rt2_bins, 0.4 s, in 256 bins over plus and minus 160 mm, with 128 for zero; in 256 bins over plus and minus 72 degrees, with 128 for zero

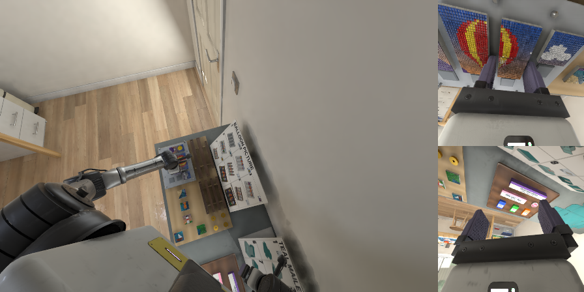R 74 -210 1077, -20 7 -98, -7 -100 -6, 94. L 252 366 855, 0 0 -100, -63 -77 0, 52. Base. Camera 207 31 1794, 30 20 -93, 56 -83 0

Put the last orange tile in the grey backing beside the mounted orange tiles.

0 128 128 128 128 128 128 0 126 126 144 128 129 130 94 128 128 128
